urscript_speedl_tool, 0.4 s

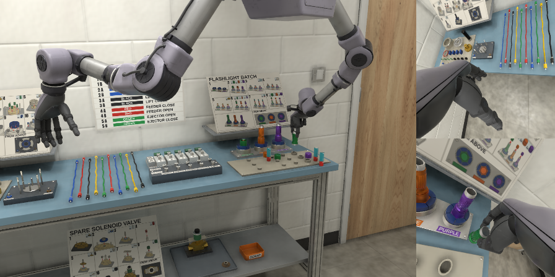R 417 453 1601, 1 100 0, -5 0 100, 12, tips 14 25 124, 22 60 126, 5 44 68, -11 40 60, -27 38 55. L -431 262 963, 32 93 -19, 78 -37 -51, 96, tips 15 12 123, 26 -105 124, 5 -106 125, -16 -106 122, -40 -102 103. Base. Camera 1402, -1 28 96, 100 3 0

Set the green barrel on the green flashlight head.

speedl(in_tool([0.192, -0.102, -0.083, 0.00, 0.00, -0.98]), a=5) # right
rq_move(255) # right
set_thumb([0.000, 0.000, 0.000]) # right
set_index([0.000, 0.000, 0.000]) # right
set_middle([0.000, 0.000, -0.010]) # right
set_ring([0.000, 0.003, -0.010]) # right
set_little([0.000, 0.003, -0.006]) # right
speedl(in_tool([0.000, 0.000, 0.000, 0.00, 0.00, 0.00]), a=5) # left
rq_move(0) # left
set_thumb([0.000, 0.000, 0.000]) # left
set_index([0.000, 0.000, 0.000]) # left
set_middle([0.000, 0.000, 0.000]) # left
set_ring([0.000, 0.000, 0.000]) # left
set_little([0.000, 0.000, 0.000]) # left
set_base([0.000, 0.000, 0.000])
